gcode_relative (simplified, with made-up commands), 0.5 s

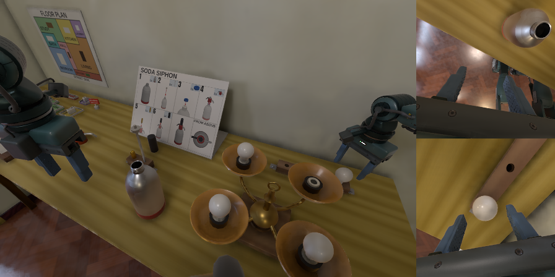R 540 -392 98, 1 1 -100, 88 47 1, 66. L 331 302 247, 0 0 -100, -9 -100 0, 62. Base. Camera 114 8 528, 77 7 -63, 9 -100 0

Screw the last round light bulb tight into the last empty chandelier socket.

T1 G91 G1 X-0.1 Y0.4 Z-35.0 A0.0 B0.1 C0.5 S43.2
